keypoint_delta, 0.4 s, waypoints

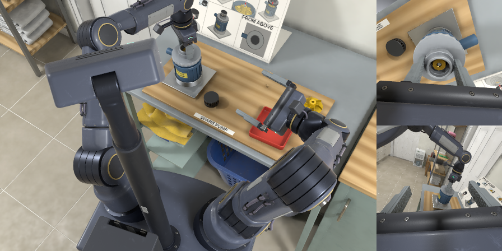R 100 882 681, -74 7 67, 59 -42 69, 110. L -94 1080 1040, 0 100 0, -42 0 91, 54. Camera 1244, -7 83 56, 100 8 0

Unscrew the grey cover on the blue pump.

R501500500 L501501500469499451529499548
